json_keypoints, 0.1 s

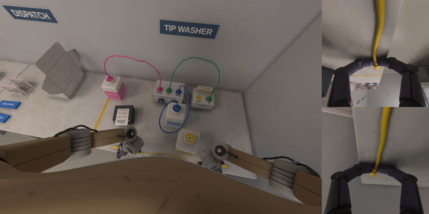R 174 -324 800, 3 -53 -85, 100 6 0, 7, tips 0 -13 129, 0 11 130. L 211 275 801, 6 57 -82, -100 9 -1, 5, tips 0 11 129, 0 -11 130. Base. Head 6 60. Camera 79 6 1582, 49 5 -87, 10 -100 0
{"right": {"points": [170.4, -260.1, 901.7, 160.8, -324.7, 800.2, 188.0, -323.2, 800.3], "thumb": [0.0, -12.7, 129.1], "index": [0.0, 11.1, 130.0]}, "left": {"points": [204.7, 206.1, 898.8, 199.0, 275.8, 800.4, 223.9, 273.5, 800.6], "thumb": [0.0, 10.9, 129.2], "index": [0.0, -10.7, 130.0]}, "base": [0.0, 0.0, 0.000], "head": [0.099, 1.049]}

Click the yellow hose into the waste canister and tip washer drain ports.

{"right": {"points": [169.8, -260.3, 900.6, 163.0, -324.8, 799.1, 184.3, -323.5, 799.1], "thumb": [0.0, -10.2, 130.1], "index": [0.0, 7.1, 131.0]}, "left": {"points": [204.2, 206.9, 897.0, 198.5, 276.6, 798.7, 223.2, 274.5, 798.9], "thumb": [0.0, 14.5, 130.2], "index": [0.0, -6.7, 131.0]}, "base": [0.1, -0.2, 0.000], "head": [0.099, 1.047]}
